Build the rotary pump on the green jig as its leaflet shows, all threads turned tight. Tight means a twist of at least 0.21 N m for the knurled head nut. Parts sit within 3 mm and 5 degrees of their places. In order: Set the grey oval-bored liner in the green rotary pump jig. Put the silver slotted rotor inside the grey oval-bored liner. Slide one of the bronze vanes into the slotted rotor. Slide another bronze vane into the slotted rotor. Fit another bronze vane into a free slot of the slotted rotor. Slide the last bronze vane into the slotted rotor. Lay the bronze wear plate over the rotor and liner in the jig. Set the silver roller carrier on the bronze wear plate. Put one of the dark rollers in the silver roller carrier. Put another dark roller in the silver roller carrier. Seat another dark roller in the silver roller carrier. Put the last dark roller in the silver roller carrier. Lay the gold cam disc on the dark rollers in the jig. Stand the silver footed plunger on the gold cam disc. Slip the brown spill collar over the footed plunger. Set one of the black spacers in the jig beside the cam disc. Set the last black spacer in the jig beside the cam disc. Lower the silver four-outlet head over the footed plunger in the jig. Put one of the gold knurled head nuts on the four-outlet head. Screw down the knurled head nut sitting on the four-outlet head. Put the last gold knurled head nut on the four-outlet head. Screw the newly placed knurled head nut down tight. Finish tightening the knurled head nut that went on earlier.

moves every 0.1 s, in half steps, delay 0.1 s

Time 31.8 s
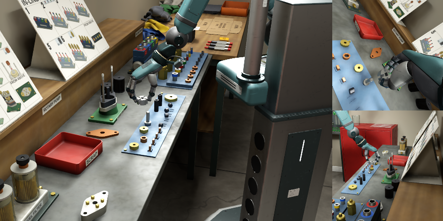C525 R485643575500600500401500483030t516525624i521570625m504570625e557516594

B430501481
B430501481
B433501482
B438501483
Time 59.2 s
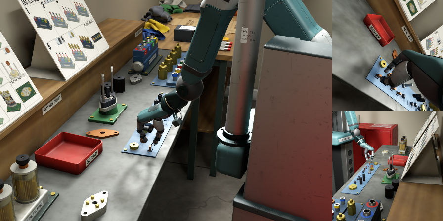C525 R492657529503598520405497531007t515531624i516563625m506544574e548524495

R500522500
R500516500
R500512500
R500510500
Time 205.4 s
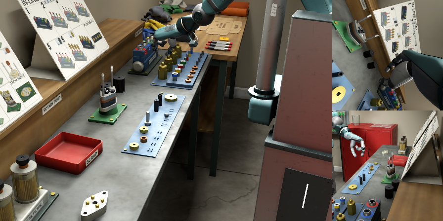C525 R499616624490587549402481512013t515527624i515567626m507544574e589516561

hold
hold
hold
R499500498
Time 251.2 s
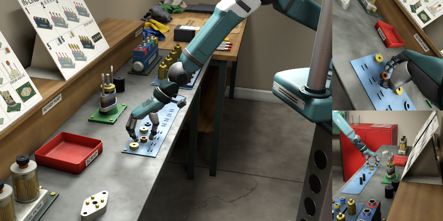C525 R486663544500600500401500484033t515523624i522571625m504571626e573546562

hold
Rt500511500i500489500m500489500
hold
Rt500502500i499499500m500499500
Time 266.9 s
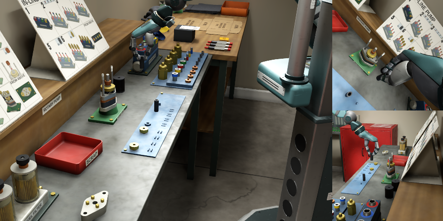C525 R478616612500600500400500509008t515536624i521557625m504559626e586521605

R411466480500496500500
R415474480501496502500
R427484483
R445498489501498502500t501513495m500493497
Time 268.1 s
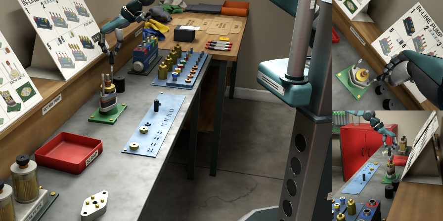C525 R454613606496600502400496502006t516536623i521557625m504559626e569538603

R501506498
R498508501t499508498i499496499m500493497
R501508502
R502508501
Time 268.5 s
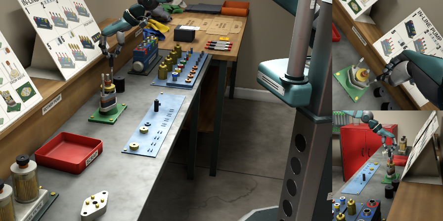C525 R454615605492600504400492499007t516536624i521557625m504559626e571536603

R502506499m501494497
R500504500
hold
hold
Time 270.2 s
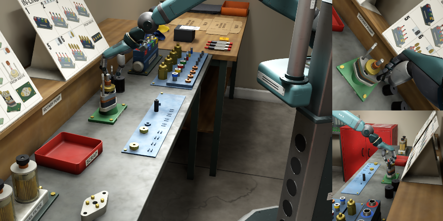C525 R454635605492600504400492499007t516536624i522556624m504559625e565544603

Rt500501500i500500501m500499500
Rt500498500i500502500m500502500
Rt500496499i500504499m500504499
Rt500492499i500509499m500508499
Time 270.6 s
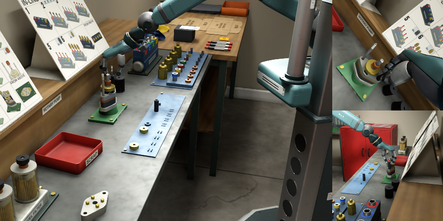C525 R454634605492600504400492499009t516534624i522557625m504560626e565544603

Rt500493500i500509500
Ri499506501m500504500
hold
R502490499
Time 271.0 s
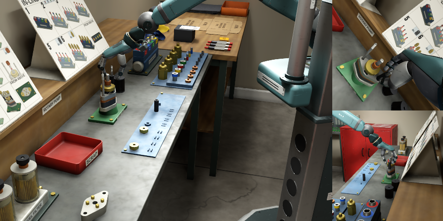C525 R454634605492600504400492499025t515527624i522567625m504568625e565544603

R502472499
R500446500t500499500i500501500m500501500
R501422502
R504404501
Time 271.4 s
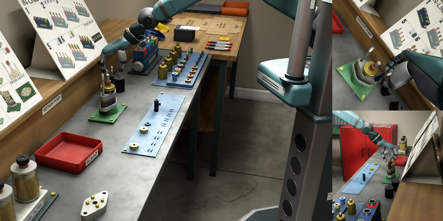C525 R454629605492600504400492499027t515526624i521567625m504568625e567541603

R514394498499500498500
R534426496
R563488496499502496500
R580542496496504495500
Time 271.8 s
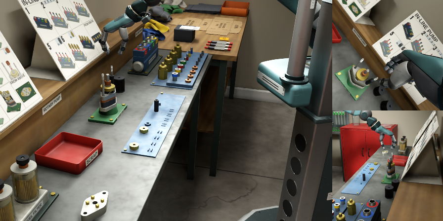C525 R458610605493600504400493499028t515525624i521568625m504569625e574532603

R577572495496504495500
R571584494
R569590495498502494500
R569588495496502495500
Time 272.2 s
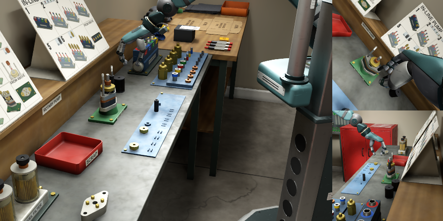C525 R473623604495600503400495502028t515525624i521568625m504569625e580526602

R567588495497504497500
R563582496497502497500
R555570497499502496500
R543556498499502496500
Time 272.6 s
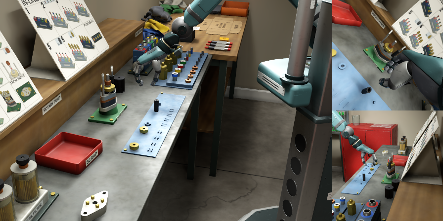C525 R488641603498600501400498504028t515525624i521568625m504569625e580526602

R532542497
R520526498
hold
hold
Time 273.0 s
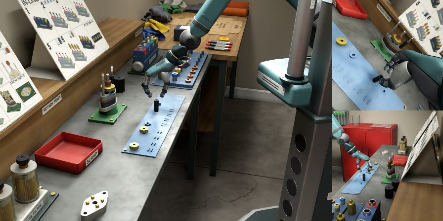C525 R495650603500600500400500505028t515525624i521568625m504569625e578528603

hold
hold
R500508500
R500518500
R500524500
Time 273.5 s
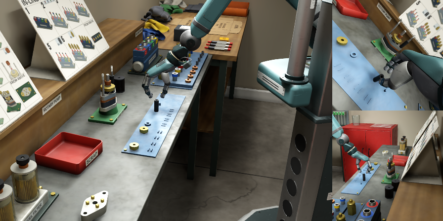C525 R495651603500600500400500505028t515525624i521568625m504569625e578528603

R500524500
R502518499
R502514499
hold
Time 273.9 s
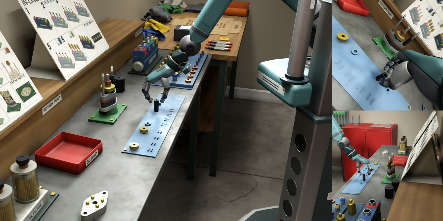C525 R495656603500600500400500505028t515525624i521568625m504569625e575531603

hold
hold
Rt500505500i500495500m500494500
Rt500511500i500489500m500488500
Rt500508500i500492500m500492500
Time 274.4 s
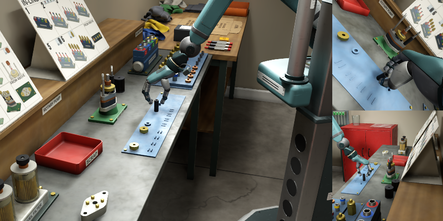C525 R495656603500600500400500504026t515526624i521567625m504567625e575531603

Rt500504499i500497499m500499499
Rt501508498i500495498m500499499
Rt501512496i500492497m500497498
Rt501509497i500494498m500497499
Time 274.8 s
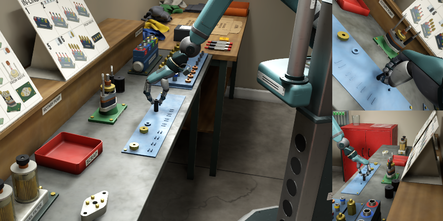C525 R495656603500600500400500505012t515534624i521560625m504560625e575531603

Rt500507498i499494498
hold
R500496500m501497499
R500490500t501508498
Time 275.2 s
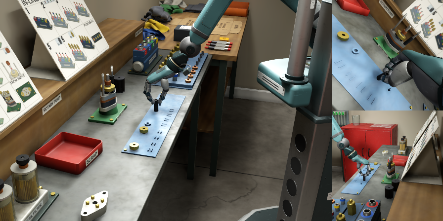C525 R495656603500600500400500505009t515535623i521559625m504560624e575531603

R500476500
R500460500
R500438500t500509497i500494498
R498420501
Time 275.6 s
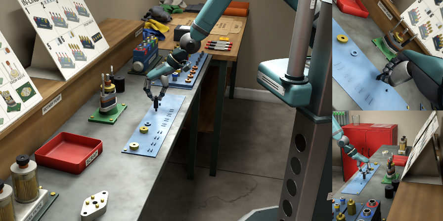C525 R495652603500600500400500505009t516535624i521559625m504559625e577529603

R491406496t501510497i500493498m500496499
R479402491499498498500t501511496i499492497m500495498
R460408484499496498500
R441418477500496500500t501512496i499491497m500495498
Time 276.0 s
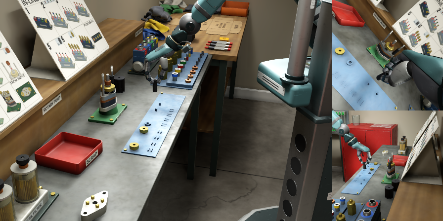C525 R493633602500600500400500504008t516536623i522559625m504559625e586521602

R427432471500494500500
R418442467500494500500
R412452467500494500500
R409460466501494502500
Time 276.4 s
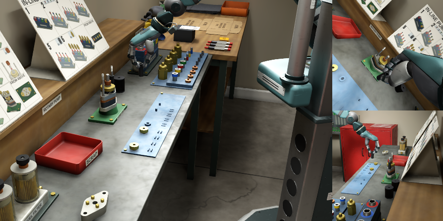C525 R479618596501600500400501500008t516536623i521558625m504559625e584522600

R409466464501494502500
R411470465501494502500
R420480469
R434490473499496502500
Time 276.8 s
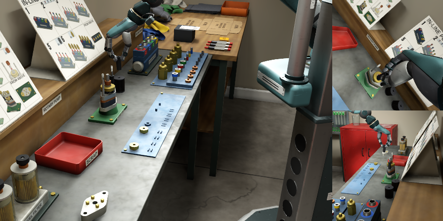C525 R460611589501600500400501496008t516536623i521558625m504559625e573533597

R453504482
R473514491
R488512495
hold
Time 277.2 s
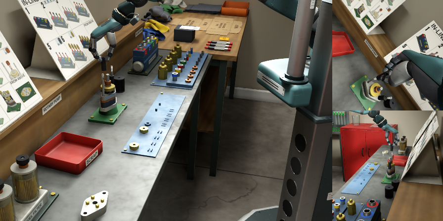C525 R449612585501600500400501494008t516536623i521558625m504559625e565544595

hold
hold
R502504501504496507500
R506510498506492513500
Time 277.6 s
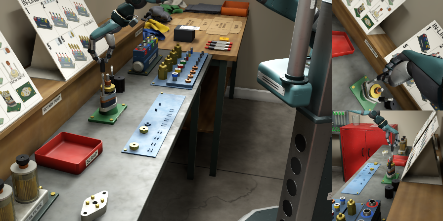C525 R449612584500600500400500494008t516536623i521558625m504559625e565545595

R506508498505494509500
R504506499t500512496i499492497m501494497
R500506500
R500508500
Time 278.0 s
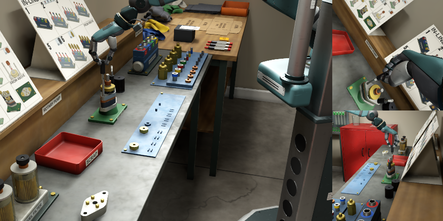C525 R449614584494600503401494490008t516536623i521558625m504559624e566542595

R500508500
R500508500
hold
hold
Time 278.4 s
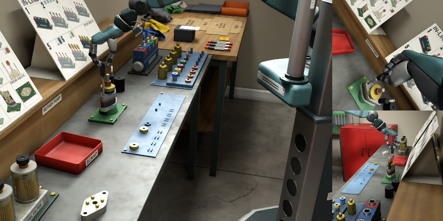C525 R449616584494600502401494490008t516536623i521558625m504558624e566543595

hold
R502514501
R502532499
R500550500
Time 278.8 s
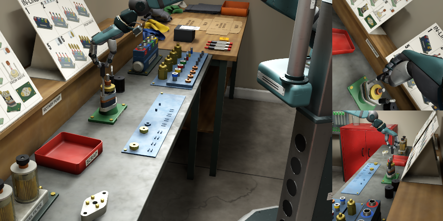C525 R449616584494600502401494490008t516536623i521558625m504558624e566543595

R500558500
R500558500
R502552499
R500538500
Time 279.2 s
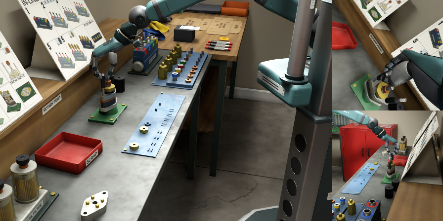C525 R449628584494600502401495490008t516536623i521558625m504558624e563547595

R500528500
R500514500t500508498i500496499m500496499
hold
hold
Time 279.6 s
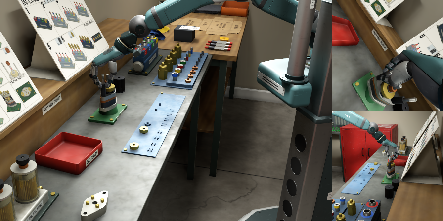C525 R449635584494600502401495490008t515535624i521558625m504558624e562550595

Rm500496498
Rt500506498i499496499m500497498
Rt500502500i500499500m500499500
Rt500499500i500501500m500501500
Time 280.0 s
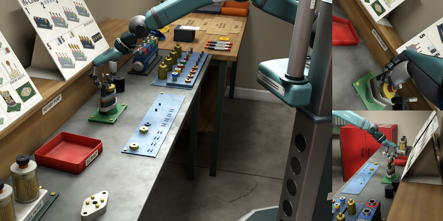C525 R449635584494600502401495490008t516535624i521559625m504559625e562550595

Rt500497500i500503500m500503500
Rt500495500i500505500m500505500
Rt500493500i500508500m500508500
Ri500505500m500506500
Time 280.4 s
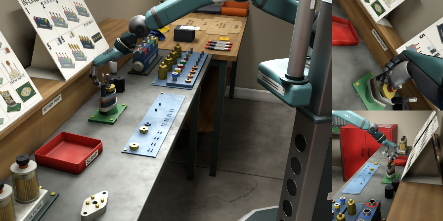C525 R449635584494600502401495490015t515532624i521562625m504562625e562550595

hold
R502498501
R502484501
R500466500
